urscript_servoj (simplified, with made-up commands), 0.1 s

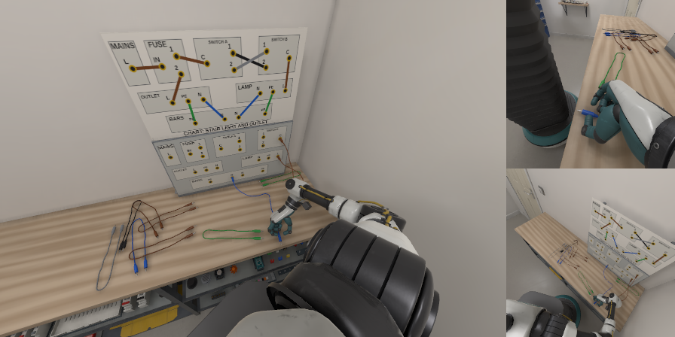R joints -15 53 84 103 -80 -59, 218 -384 22, -43 32 -84, 60 80 0, 12, tips 17 28 106, 17 66 108, 6 44 74, -10 40 66, -21 39 59. Torso joints 462. Base. Head -43 43. Camera 50 -63 750, 53 -50 -68, -68 -73 0
servoj([-0.2595, 0.9306, 1.4741, 1.7964, -1.4031, -1.0276])
rq_move(224)
set_thumb([0.017, 0.028, 0.106])
set_index([0.017, 0.066, 0.108])
set_middle([0.006, 0.044, 0.074])
set_ring([-0.010, 0.040, 0.066])
set_little([-0.021, 0.039, 0.059])
set_torso([0.462])
set_base([0.000, 0.000, 0.0000])
set_head([-0.7532, 0.7483])

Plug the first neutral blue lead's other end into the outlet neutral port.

servoj([-0.2553, 0.9202, 1.4694, 1.7832, -1.4055, -1.0392])
rq_move(223)
set_ring([-0.010, 0.041, 0.066])
set_base([0.000, 0.000, 0.0002])
set_head([-0.7553, 0.7483])
